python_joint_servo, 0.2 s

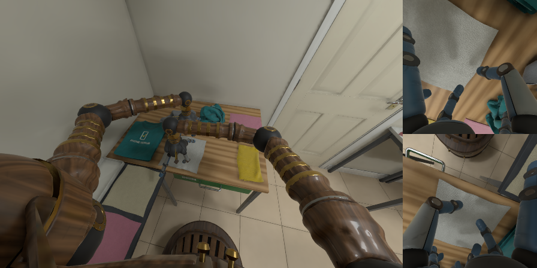R joints -2 68 -90 92 69 -91 29, 510 229 870, -1 -1 -100, 43 90 -1, 52, tips 0 -36 179, 145 0 158, 0 36 179, -146 0 157. L joints 43 78 -100 91 78 -81 -61, 725 225 869, 0 0 -100, 36 93 0, 52, tips 0 36 179, 146 0 158, 0 -36 179, -146 0 158. Torso joints 352. Base. Head 11 49. Camera 115 18 1593, 64 12 -76, 18 -98 0
right.servo_j([-0.035, 1.191, -1.566, 1.601, 1.197, -1.594, 0.507])
right.gripper.move(0.052)
right.move_thumb(0.000, -0.036, 0.179)
right.move_index(0.145, 0.000, 0.158)
right.move_middle(0.000, 0.036, 0.179)
right.move_ring(-0.146, 0.000, 0.157)
left.servo_j([0.746, 1.364, -1.740, 1.582, 1.356, -1.410, -1.066])
left.gripper.move(0.052)
left.move_thumb(0.000, 0.036, 0.179)
left.move_index(0.146, 0.000, 0.158)
left.move_middle(0.000, -0.036, 0.179)
left.move_ring(-0.146, 0.000, 0.158)
torso.move(0.352)
base.move(0.000, 0.000, 0.000)
head.move(0.184, 0.855)

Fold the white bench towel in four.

right.servo_j([-0.070, 1.194, -1.559, 1.566, 1.186, -1.579, 0.470])
left.servo_j([0.762, 1.364, -1.741, 1.581, 1.358, -1.407, -1.117])
left.move_index(0.146, 0.000, 0.157)
